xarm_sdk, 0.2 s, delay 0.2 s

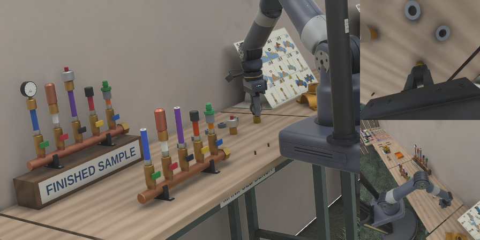R 565 -144 40, 0 0 -100, 90 -44 0, 16. Base. Camera -971 1297 562, 79 -57 -24, -60 -79 -13
arm.set_servo_cartesian([564.7, -144.0, 40.2, -180.0, -0.1, 63.7])
arm.set_gripper_position(121)
base.move(0.0, 0.0, 0.0)

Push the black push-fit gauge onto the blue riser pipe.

arm.set_servo_cartesian([564.4, -142.3, 58.2, -180.0, -0.1, 63.6])
arm.set_gripper_position(3)
base.move(-0.1, -0.1, 0.0)
